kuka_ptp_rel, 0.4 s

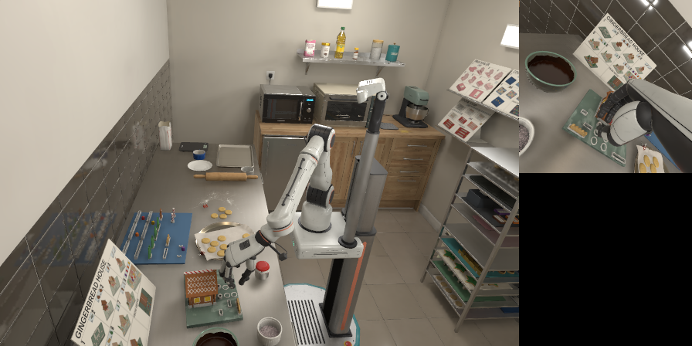R joints -56 16 110 -65 47 72, 479 434 140, 7 -6 -100, 99 14 6, 14, tips 22 48 177, 34 84 178, 9 84 178, -14 57 94, -30 55 85. Torso joints 581. Base. Camera 558 1387 1100, -12 -88 -46, -99 11 6

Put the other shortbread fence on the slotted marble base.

PTP_REL {A1 7.84, A2 -4.57, A3 0.67, A4 4.32, A5 -0.40, A6 -10.19}
